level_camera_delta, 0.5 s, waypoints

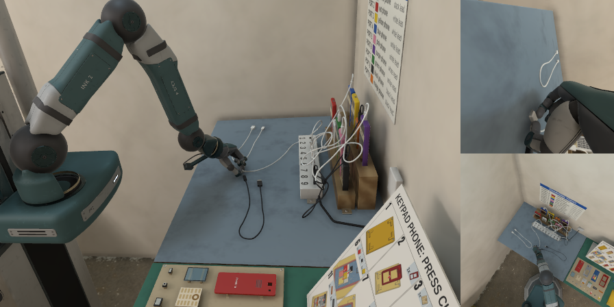R -19 605 1022, 57 81 -15, 28 -2 96, 1, tips 18 34 105, 19 58 107, 7 43 70. Base. Camera 606, -5 46 89, 99 11 0

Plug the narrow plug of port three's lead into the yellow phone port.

R495506499525546540501t500500501i500499500m500501497 B500500500
